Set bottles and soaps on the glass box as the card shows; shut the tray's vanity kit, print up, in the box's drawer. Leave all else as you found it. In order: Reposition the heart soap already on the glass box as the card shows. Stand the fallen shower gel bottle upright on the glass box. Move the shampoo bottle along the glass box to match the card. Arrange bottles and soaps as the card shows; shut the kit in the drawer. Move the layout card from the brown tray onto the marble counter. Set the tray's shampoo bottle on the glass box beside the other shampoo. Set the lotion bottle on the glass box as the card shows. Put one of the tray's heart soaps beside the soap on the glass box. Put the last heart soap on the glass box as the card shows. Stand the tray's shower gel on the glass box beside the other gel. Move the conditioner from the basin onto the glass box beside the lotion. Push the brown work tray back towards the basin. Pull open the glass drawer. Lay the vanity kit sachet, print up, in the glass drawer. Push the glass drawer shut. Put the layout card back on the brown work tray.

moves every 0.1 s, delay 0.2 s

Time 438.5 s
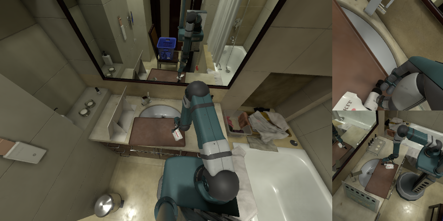C555 R524728367504600504477497597008t516537622i521558624m504562624e532588333 E508555

R500502503492499498500
R500504505485497496500
R501504506481496494500
R501504506480496495500
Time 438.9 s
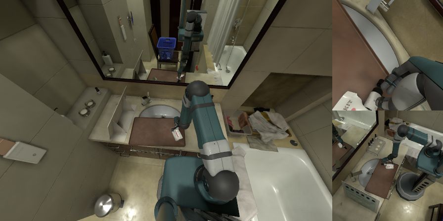C555 R524729368508599493475508596017t515531624i521563625m504563625e532586333 E508555

R501506504487498497500
R500509501496499499500
R500507499
hold
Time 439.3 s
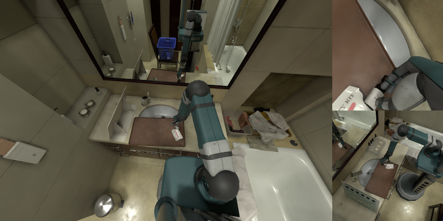C555 R524731369513596475472527592017t515531624i521563625m504563625e533588333 E508555

hold
hold
R500502500
R500505500
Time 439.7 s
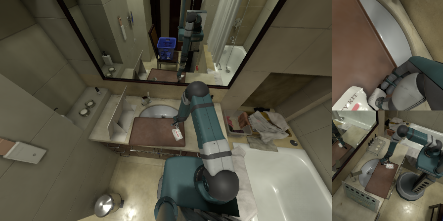C555 R524732368513596476472527592017t515531624i521563625m504563625e532588333 E508555

R500506500
R501508499
R501510499
R501511498m500504502
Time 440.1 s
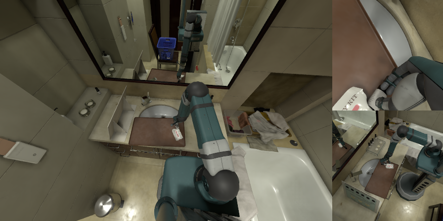C555 R524733369513596477472526592014t515531624i521560624m504560623e532590334 E508555

R502511497i501506502
R502512496i501508503m499508504
R502512496i501510503m499510504
R502513496i500511503m499511505
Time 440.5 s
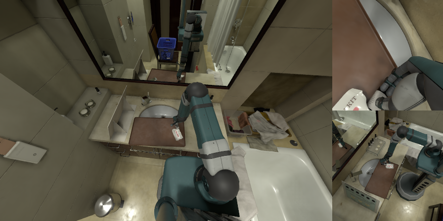C555 R524734370513597478472525593011t515530624i521557623m504557622e532591335 E508555

Ri500513504m500513506
R503513496i500514504m500515507
Ri500516504m500516507
Ri500517504m500517507
Ri500518504m500518508
Ri500519504m500519508
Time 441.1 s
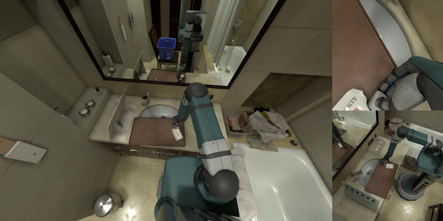C555 R524734370513597478472525593012t515531624i521557623m504558622e532591335 E508555

R502514497t500499500i499521504m500521508
R502515496500497499500i499522504m500522508
R502515495503493497500i499523504m501524508
R503516495505491497500t500499500i499524504m501525508
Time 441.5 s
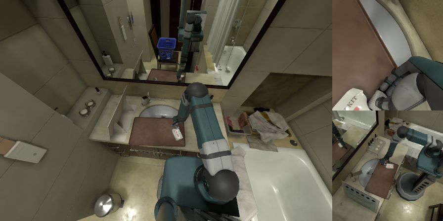C555 R524734370514597481469523592014t515530624i521559624m504559623e532591335 E508555

R503516495506491497500t500499500i499525504m501526508
R504515496506492497500t500498500i499526503m500527508
R504516497505494497500t500499500i500525503m500527508
R504516498503496498500
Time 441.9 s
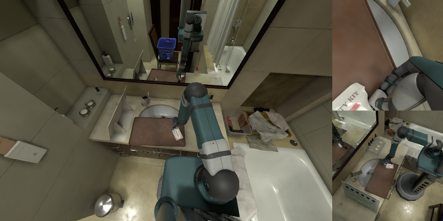C555 R524733370519598493459514590021t515529624i520566626m505564624e531591336 E508555

Ri501510501
R503514499t500506499i500506499m499513505
Rt502520494i500499499m499499501
Rt504533487i500488499m500492498
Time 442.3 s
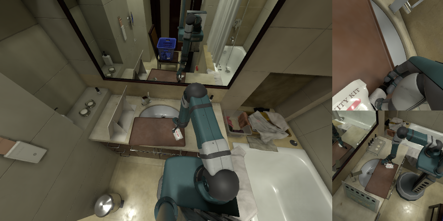C555 R525734369521598499456511589030t515528624i521585628m505563624e532591335 E508555

Rt505536484i500482499m500490497
Rt502521489i500484498
Rt497473510i500495499m500514507
Rt496466514i500489498m500519509
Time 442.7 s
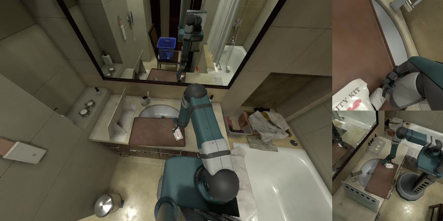C555 R525735369521598498456511589000t519562610i521574627m505550618e532593335 E508555

Ri500488498m500523510
Rt497473508i500488498m499522508
Rt497475506i499490498m499523508
Rt498476505m499522508
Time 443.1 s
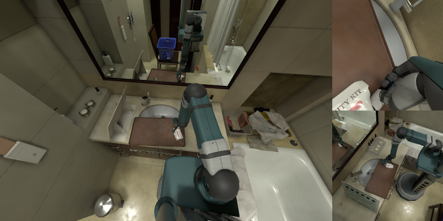C555 R525734369521598498456511589006t516540621i522566625m505558621e532592335 E508555

Rt499478504i500502500m499521507
Rt499481503i500505501m500520507
Ri500506501m500520507
R499513497i500503501m500520507
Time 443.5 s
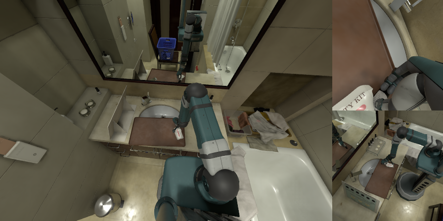C555 R525734369521598498457512589022t514525625i521562624m504564623e532591335 E508555

Rt500490501m500521507
Rt500492501m500521508
Rt501493501m500522508
Rt501495501
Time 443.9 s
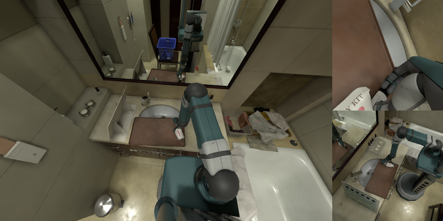C555 R525734370521598498457511589027t514522625i521565625m504564623e532591335 E508555

Rt501496501m499523508
Rt501497500
Rt502498500
Rt502499500
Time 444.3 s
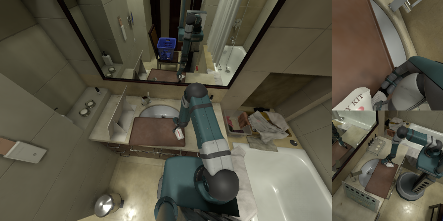C555 R525734370521598499456511589027t514522626i521565625m504564624e532591335 E508555

Rt502501500
hold
Rt502503499
Rm499523507
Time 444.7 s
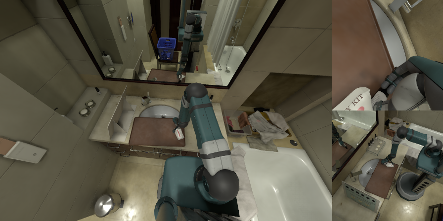C555 R525734370521598499456510589026t514523625i521565625m504564624e532591335 E508555

Rt502504499m499524507
Rt500503500
Rm500524507
hold
hold
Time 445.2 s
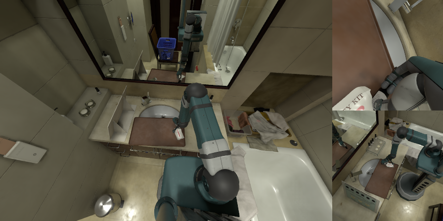C555 R525734370521598499456510589022t516527624i521565625m504564624e532592335 E508555

Rt499501500
hold
hold
Rt499501499
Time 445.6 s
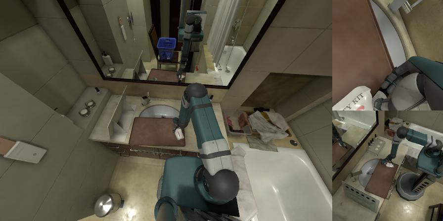C555 R525734370521598499456510589021t515528624i521565625m504564624e532592335 E508555

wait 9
Rt500497501i500502500m500526507
R500515495500500500500m500527507
R500517494503500501500t500496500i500504500m501529506
R501517493504501501500t500496500m501530506
R500517494503501502500t501492501i500504500m501531505
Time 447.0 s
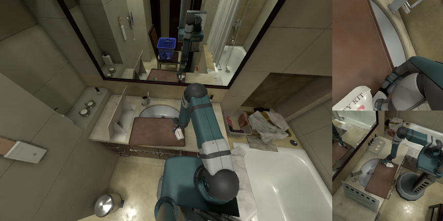C555 R525734369521598502456507590022t515529624i521567625m504565624e532592336 E508555

R499516495501501501500t501489502m500530505
R499516496500501501500t502484502i500504500m500531504
R499515497500501501500t502482503m500530504
R499515496500500501500t502477503i500503500m500531503
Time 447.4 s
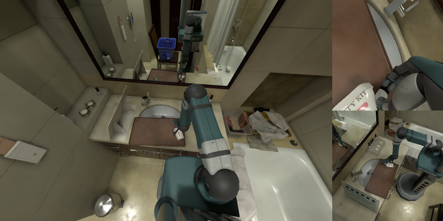C555 R526734368519598509457500590024t514532622i521571625m504571625e532594336 E508555

R499516496500500500500t502476503i500502500m500529502
R500516496501500501500t502471502i500503500m500531501
R500516495501500501500t503468502
R499517496501500501500t503464502
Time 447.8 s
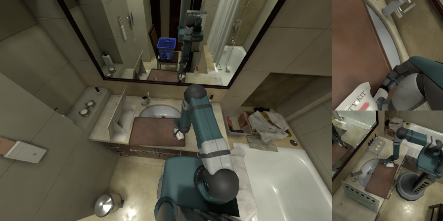C555 R526734367518598512458497591028t514532621i521574625m504576625e532595337 E508555

R499516495t505464503m500493500
R500516495500500501500t506465502m500484500
R500516494t507464502m500480499
Rt507464500m500477498
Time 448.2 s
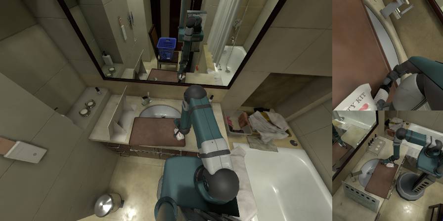C555 R526734367518597515458494591047t513526621i521576625m504600627e533595336 E508555

Rt508467500m501475498
Rt509468499m501473497
Rt509472499m501471496
R501519488t509473498m501469495
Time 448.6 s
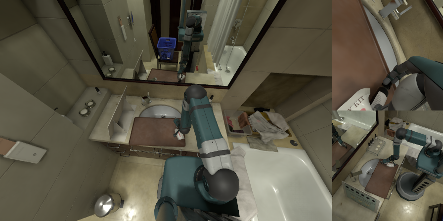C555 R526733368518597516458493590053t513517624i521576625m503594626e533595336 E508555

Rt510475498m502467494
Rt510477498m502465492
Rt510480499m502463491
R502519485t510482499m502461490
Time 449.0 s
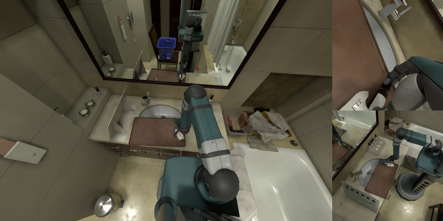C555 R526733369518597517458492590055t514513624i521576625m503590626e533595336 E508555

Rt510484499m502460488
Rt511492499m502463487
Rt511503500
Rt511510500
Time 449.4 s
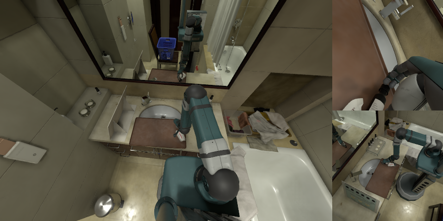C555 R527733367518597514458495590063t515497623i521576625m505575625e533595336 E508555

Rt510516500m499475489
Rt509518500m498476490
Rt508519500m499476490
Rt504517499m500476490
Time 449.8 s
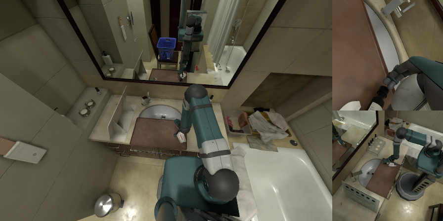C555 R528734367519597512458497591059t519500624i521576625m505573625e533594336 E508555

Rt501515500m501480491
Rt493505501m499514506
Rt492501501m499519508
Rm499521508
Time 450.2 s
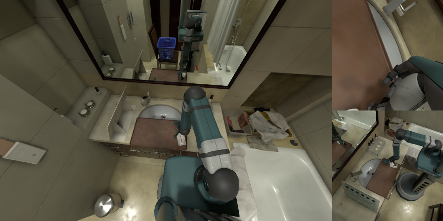C555 R526737365518598513458495591032t523518624i521576625m505553617e532598336 E508555

Rt496500500m500514504
hold
hold
hold
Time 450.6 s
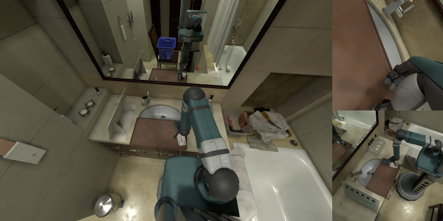C555 R526737365517598514458494591043t516517624i521576625m504575625e532599336 E508555

hold
hold
hold
hold
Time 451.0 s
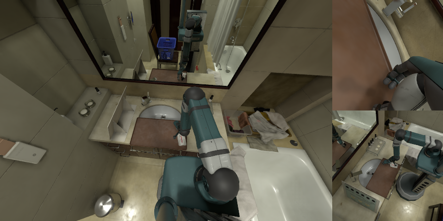C555 R526737365517597514458494591044t515517624i521576625m504577625e532599336 E508555

hold
hold
hold
hold
hold
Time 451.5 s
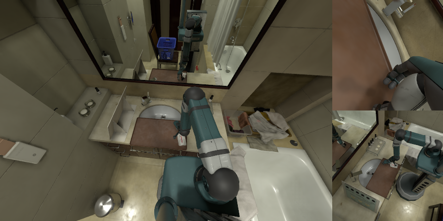C555 R526737365517597514458494591044t515517624i521576625m504577625e532599336 E508555

R500493500
R500485499
R501480498499501500500
R503480495498502501500
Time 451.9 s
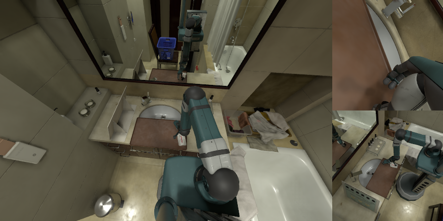C555 R526734365517597514458494591044t515517624i521576625m504577625e532596335 E508555

R506483489496504502500
R509486481493507503500
R512488476491509504500
R513489476491509503500
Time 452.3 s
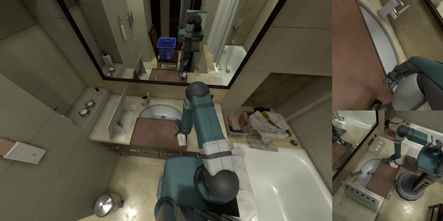C555 R528727360515599507464499593044t515517624i521576625m504577625e534587333 E508555

R511491479492508503500
R508493483494506502500
R505497490497504501500
hold
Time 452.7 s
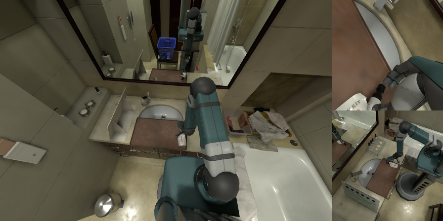C555 R532723350511599495475508596044t515517624i521576625m504577625e537580331 E508555

hold
hold
hold
hold
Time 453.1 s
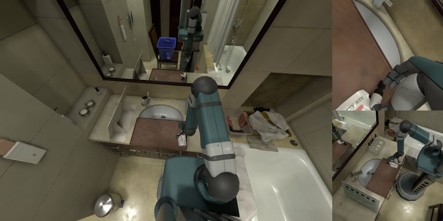C555 R533723349510599494476508597044t515517624i521576625m504577625e537580331 E508555

hold
hold
hold
hold
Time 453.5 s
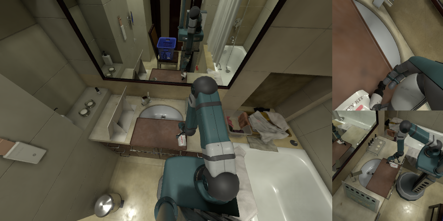C555 R533723349510599494476508597044t515517624i521576625m504577625e537580331 E508555

hold
hold
hold
hold
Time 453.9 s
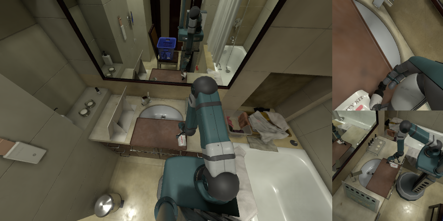C555 R533723349510599494476508597044t515517624i521576625m504577625e537580331 E508555

hold
hold
Rt500501500i500499500m500499500
R502501501500498498500t500512500i500488500m500488500
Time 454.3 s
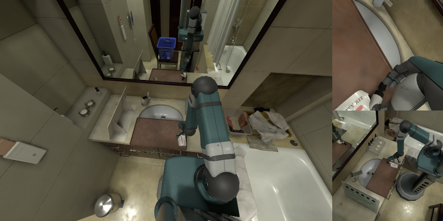C555 R533723349510599494476508597044t515517624i521576625m504577625e537580331 E508555

R504503503499495496500
R506506505499492494500t500511500i500488500m500488500
R507508506500490493500t500503500
R507509506500491493500t500502500
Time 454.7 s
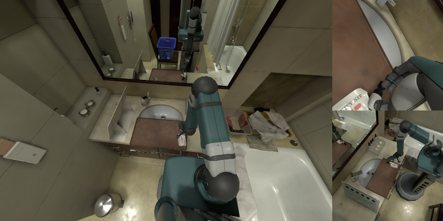C555 R534724350516599494470510595022t515528624i521565626m504565626e538581331 E508555

R506509504500493495500t500500499i500498500
R504509503500495497500t500508498i500494498m500497499
R502508501t500501500i500499500m500499500
R501505500t500507499i500496499m500497499
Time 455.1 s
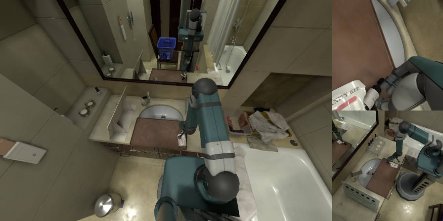C555 R537728352524597496461513591016t515530623i521561625m504562625e539584333 E508555

R500502500500500500500t500498501i500504501m500501500
hold
hold
Rm500501500
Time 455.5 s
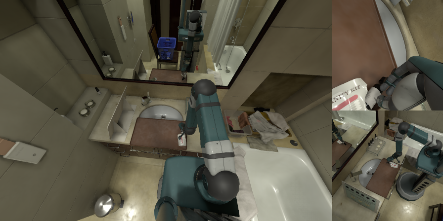C555 R537729353524597496460513591013t515533624i521561625m504561625e539586333 E508555

hold
hold
hold
hold
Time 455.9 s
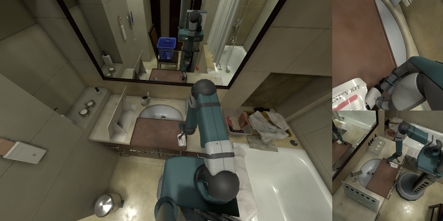C555 R537729352524597496460513591016t515531624i521563626m504562625e539586333 E508555

hold
hold
hold
R501503500500501500500
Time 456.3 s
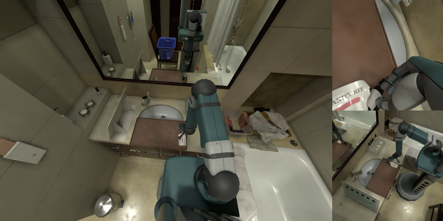C555 R537729352524597496460513591016t515531624i521563626m504562625e539586333 E508555

R501505500499502501500
R500507500499503502500
R500507499500503502500
R500504499500502501500
